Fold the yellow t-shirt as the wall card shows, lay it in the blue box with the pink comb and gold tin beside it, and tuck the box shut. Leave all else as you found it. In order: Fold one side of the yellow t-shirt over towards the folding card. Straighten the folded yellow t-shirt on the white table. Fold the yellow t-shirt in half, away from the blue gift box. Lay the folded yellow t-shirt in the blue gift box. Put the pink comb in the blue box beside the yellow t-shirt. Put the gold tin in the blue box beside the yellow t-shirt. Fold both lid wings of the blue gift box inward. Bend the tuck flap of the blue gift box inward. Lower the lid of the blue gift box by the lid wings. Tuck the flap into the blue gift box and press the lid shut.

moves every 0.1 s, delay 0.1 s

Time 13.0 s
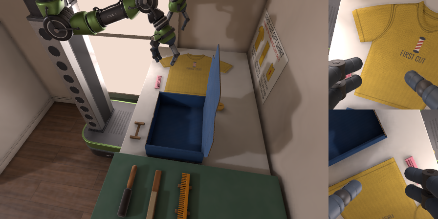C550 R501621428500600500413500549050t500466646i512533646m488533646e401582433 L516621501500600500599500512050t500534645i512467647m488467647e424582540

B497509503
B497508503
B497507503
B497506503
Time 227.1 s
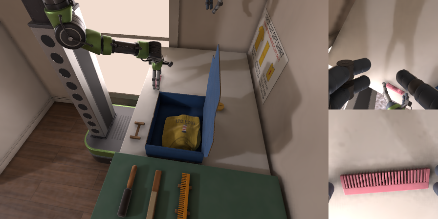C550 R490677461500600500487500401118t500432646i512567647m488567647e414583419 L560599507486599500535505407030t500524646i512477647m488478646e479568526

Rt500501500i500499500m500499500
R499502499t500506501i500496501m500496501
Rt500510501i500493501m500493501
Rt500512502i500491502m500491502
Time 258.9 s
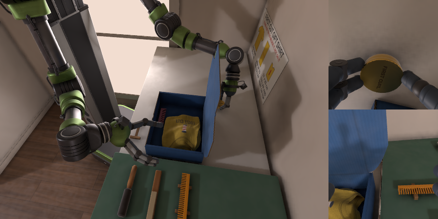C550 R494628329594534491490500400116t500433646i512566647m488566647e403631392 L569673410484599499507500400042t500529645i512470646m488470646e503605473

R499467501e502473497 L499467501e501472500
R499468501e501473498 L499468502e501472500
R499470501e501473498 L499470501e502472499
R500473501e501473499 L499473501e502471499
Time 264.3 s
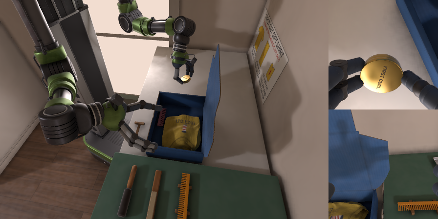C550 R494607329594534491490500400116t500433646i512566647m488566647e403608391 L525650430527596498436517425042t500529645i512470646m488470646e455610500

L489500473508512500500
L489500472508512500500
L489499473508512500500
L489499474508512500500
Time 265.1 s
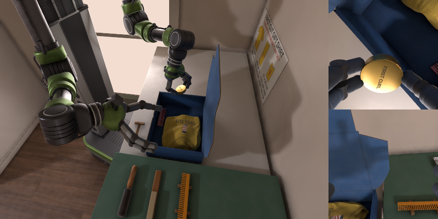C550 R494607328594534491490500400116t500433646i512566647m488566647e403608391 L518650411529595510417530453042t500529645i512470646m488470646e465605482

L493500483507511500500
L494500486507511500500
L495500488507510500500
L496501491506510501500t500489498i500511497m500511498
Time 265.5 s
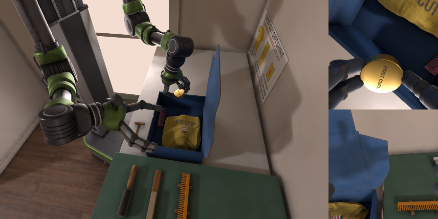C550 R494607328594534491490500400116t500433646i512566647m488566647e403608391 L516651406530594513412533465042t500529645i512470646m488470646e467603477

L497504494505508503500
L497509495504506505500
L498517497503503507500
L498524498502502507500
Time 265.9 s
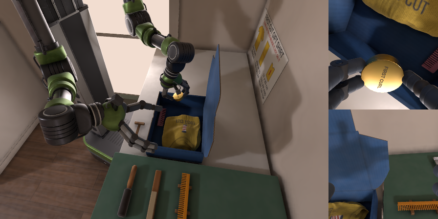C550 R494607328594534491490500400116t500433646i512566647m488566647e403608391 L515654403527595517408530476042t500530645i512471646m488471646e470600471

L499529499501502508500
L498530499501502507500
L499528500501501507500
L499525501500501508500
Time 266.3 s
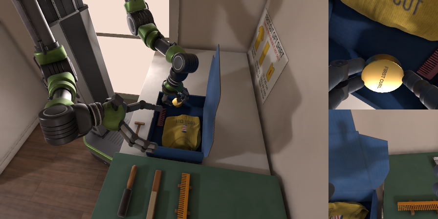C550 R494607328594534491490500400116t500433646i512566647m488566647e403608391 L514663402520596518405524478042t500530645i512471646m488471646e472598468

L499522501500500508500
L499520502500499507500
L499513501499499505500
hold
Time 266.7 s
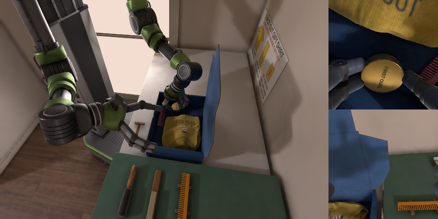C550 R494607328594534491490500400116t500433646i512566647m488566647e403608392 L514671402511598519404515477042t500530645i512471646m488471646e476595465

hold
hold
L499501502500500501500
L499503502500500502500
L500504501499500503500
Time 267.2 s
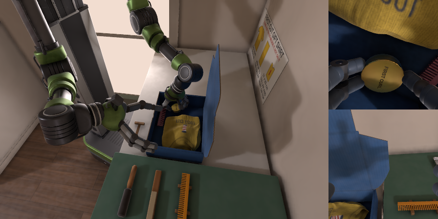C550 R494607329594534491490500400116t500433646i512566647m488566647e403608392 L514671402509598518404513477042t500530645i512471646m488471646e477595465

L500505501499499503500
L500506502499499504500
L499506502499499504500
L499505501499500504500
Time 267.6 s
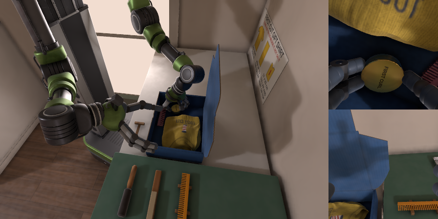C550 R494607328594534491490500400116t500433646i512566647m488566647e403608391 L514673402506598517403510476042t500530645i512471646m488471646e478594464

L500504501499500503500
hold
hold
hold
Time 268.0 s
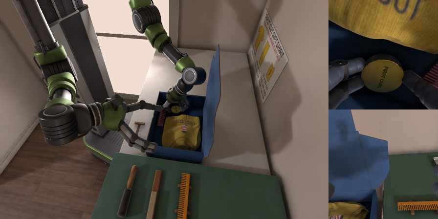C550 R494607328594534491490500400116t500433646i512566647m488566647e403608391 L514675402502599517403506476042t500530645i512471646m488471646e480592463

hold
L499500501
L499501501
hold
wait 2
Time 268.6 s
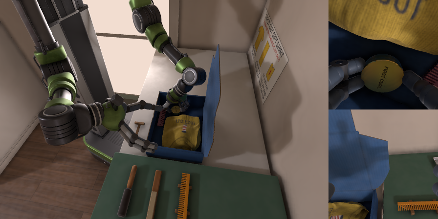C550 R494607328594534491490500400116t500433646i512566647m488566647e403608392 L514676402502599516403506476042t500530645i512471646m488471646e480592463

L499500502
L499501502
hold
hold
hold
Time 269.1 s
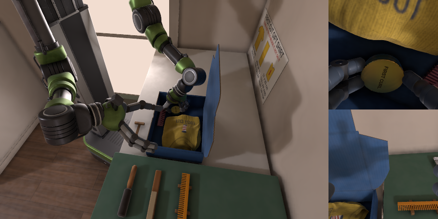C550 R494607328594534491490500400116t500433646i512566647m488566647e403608392 L514676402502599516403506476042t500530645i512471646m488471646e480592463

hold
L500500501
L500501501
hold
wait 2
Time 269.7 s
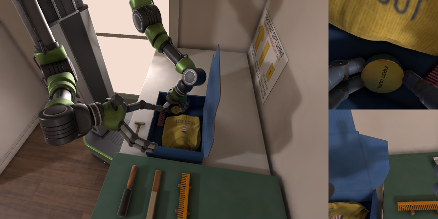C550 R494607329594534491490500400116t500433646i512566647m488566647e403608391 L514676402501599517403505476042t500530645i512471646m488471646e481592462

Lt500494499i500505499m500505499
Lt500501500i500501500m500501500
Lt500502500i500499500m500499500
Lt500502500i500498500m500498500
hold
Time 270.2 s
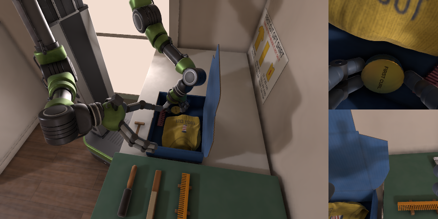C550 R494607328594534491490500400116t500433646i512566647m488566647e403608391 L514677402501599517403505476045t500532645i512470646m488470646e481592462

hold
Lt500503500i500498500m500498500
L499499502
Lt500503500
hold
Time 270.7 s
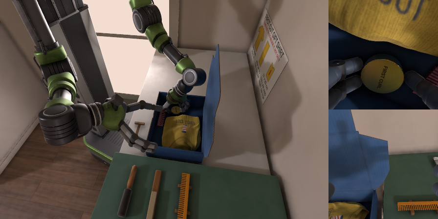C550 R494607328594534491490500400116t500433646i512566647m488566647e403608391 L514676402502599516403506476050t500534645i512468646m488468646e480592463

L500498501t500503500i500497500m500497500
hold
L500498501i500497500m500497500
hold
L499496501500500499500
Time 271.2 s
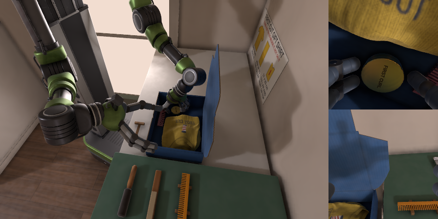C550 R494607328594534491490500400116t500433646i512566647m488566647e403608391 L514676402502599516403506476056t500537645i512465646m488465646e480592463

L499491502500500496500
L499486502501501494500
L499483502501501492500
L499480501501501491500
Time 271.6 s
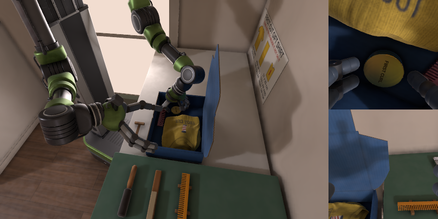C550 R494607328594534491490500400116t500433646i512566647m488566647e403608391 L514673402506598517403510477056t500537645i512464646m488464646e478594464

L498479502501501490500
L499477502501501489500
L500475503501499489500
L500472503500497489500
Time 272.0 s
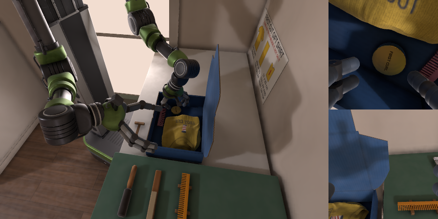C550 R494607328594534491490500400116t500433646i512566647m488566647e403608391 L514665403519596518405523478056t500537645i512464646m488464646e472598468

L501470505500496489500
L502469506500495488500
L503470507499495488500
L503472508497495489500t500502501i500498501m500498501
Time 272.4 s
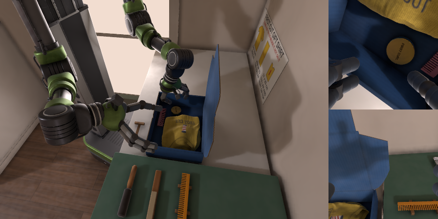C550 R494607328594534491490500400116t500433646i512566647m488566647e403608391 L515655404531593519411536473056t500537645i512464646m488464646e468601472

L504475509494495491500
L503481508493496494500t500501500m500498500
hold
L501495503497499499500
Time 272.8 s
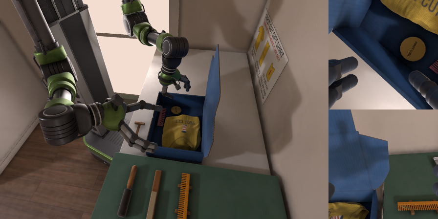C550 R494607329594534491490500400116t500433646i512566647m488566647e403608391 L516648406538591515415541466060t500539645i512462647m488462647e465604477

hold
L500499501
hold
Rt500501500i500501500m500499500 L500499502t500502500i500498499m500499500
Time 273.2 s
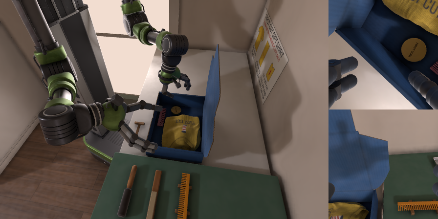C550 R494607328594534491490500400116t500433646i512566647m488566647e403608391 L516648406538591514415541465060t500539645i512462647m488462646e465604477

R502499502500499500500i500500499 L501494506496498499500
R505500502i500501500 L504488510491496497500t500503500i500497500m500497500
R508501502500498500500i500499500 L505484513488495496500
R510502502500497500500m500499500 L507483515486495495500t500503500i500497500m500496500
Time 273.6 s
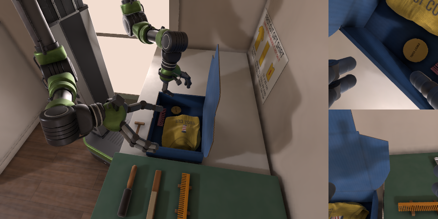C550 R496607329594534492491500400115t500434646i512567647m488565647e403608391 L517645408540591509418540459065t500541645i512460647m488460646e463605481

R510502501500497500500t500504501i500496501m500496501 L507483516486495495500
R511502501500497500500t500501500i500498500m500499500 L508484517486495495500t500504500i500496500m500496500
R511502501500497500500t500504501i500498501m500497501 L508485517486494495500
R513502501499496500500t500500499i500499499m500500499 L508486517486494495500t500504500i500496500m500497500
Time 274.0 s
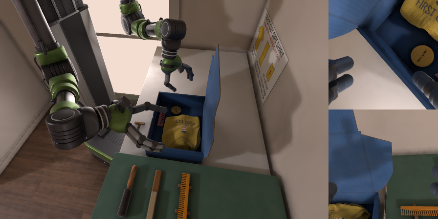C550 R499608329594534495494500400111t500436646i512564647m488563647e405607389 L520640412544590498422537450071t500545645i512457647m488456646e460608488

R513503501499496500500t500503500i500499500m500498500 L508486517486494495500
R514503501500496500500t500500499i500499499m500500499 L509486517486495495500t500503500i500497500m500497500
R514503500500496500500t500502500i500499500m500498500 L509486516486495495500
R514503501500496500500t500500499i500498500m500499500 L509487515486495495500t500503500i500497500m500496500
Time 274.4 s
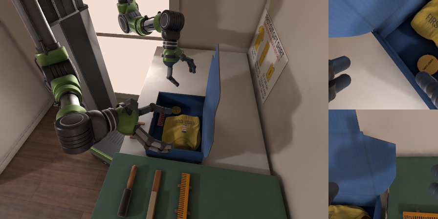C550 R504609329594534499499500400107t500437646i512563647m488562647e408606386 L523635417550586486428532439078t500548645i512453647m488454646e455610497

R515503501500496500500i500499500 L508487514486494495500
R515503501500496500500t500501500i500501500 L507486512486495495500t500503500i500496500m500496500
R515503501500496500500t500501500i500499500m500499500 L507485511487495495500
R515503501500495500500i500498500 L507485509487495495500t500504500i500496500m500497500
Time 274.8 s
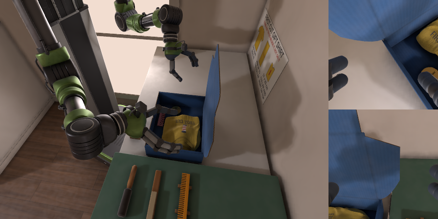C550 R509611329594534504504500400106t500438645i512562647m488561647e411604382 L526631421556580476433526430084t500551645i512450647m488450647e450611504

R515503501500495501500t500505501m500497501 L507484507487495496500t500503500
R515503500500496500500t500501500i500498500m500498500 L508484505487495496500t500504500i500497500m500497500
R514503500500496500500t500504500i500498500m500497500 L510484504488495496500
R514503501500496500500t500499500i500498500m500499500 L511484502489495496500t500503500i500497500m500496500
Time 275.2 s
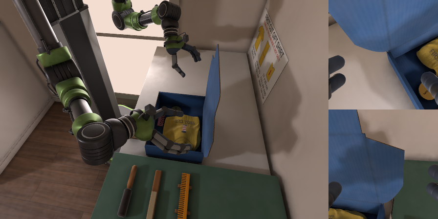C550 R514612329594534509509500400101t500441646i512560647m488559647e415602378 L528626423561573468439518423091t500555645i512447647m488447647e445611509

R513503501500496500500t500499500 L513483501489496496500
R513503501500496500500t500500501i500501500 L515484499489496496500
R512503501499496500500t500501500i500499500m500499500 L516484498489496496500
R512502501t500500499i500501500m500501500 L517484497490496496500
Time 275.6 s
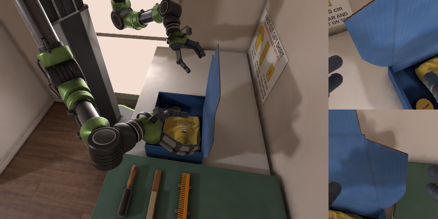C550 R519613329593534514514500401100t500441646i512559647m488558647e419600375 L533620423566565463443511418096t500557645i512445647m488444647e443611510

R511502501500497500500t500503500i500497500m500498500 L516484497491496496500
R510502501500497500500t500501500 L516485497491497497500
R509501500500497500500t500505501i500497500m500497500 L514487497491497497500
R508502500t500499500i500499500m500499500 L513488496492497497500
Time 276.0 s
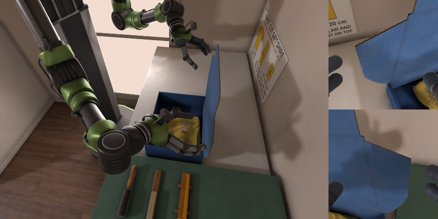C550 R523614329592534517518500402096t500444646i512556647m488556647e423597371 L540614421570558459448503415096t500557645i512445647m488444647e445611509

Rt500499500 L509491498
R502500501500499500500
hold
L499499501
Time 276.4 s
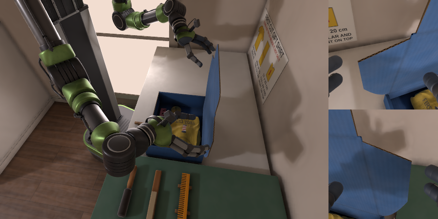C550 R525615329592534518520500402096t500443646i512556647m488556647e424596370 L542612421572555458449500414096t500557645i512445647m488444647e445611508

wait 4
R500498502
hold
hold
hold
